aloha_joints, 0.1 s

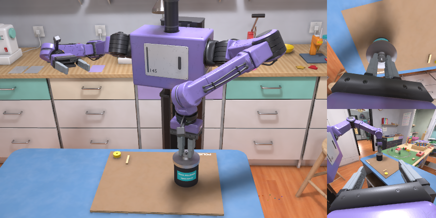R joints 116 133 75 131 0 -83 122, 322 -320 294, 39 91 -12, 91 -37 18, 94. L joints 123 41 50 99 89 84 17, 519 208 128, 0 0 -100, -8 -100 0, 23. Torso joints 708. Camera 1386 466 773, -82 -32 -47, -35 94 -3
[2.152, 0.712, 0.871, 1.734, 1.546, 1.468, 0.293, 0.24, 2.029, 2.317, 1.308, 2.294, 0.001, -1.448, 2.132, 1.00, 0.708]

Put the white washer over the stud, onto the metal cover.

[2.152, 0.712, 0.871, 1.733, 1.546, 1.468, 0.293, 0.40, 2.029, 2.316, 1.308, 2.294, 0.001, -1.448, 2.132, 1.00, 0.708]
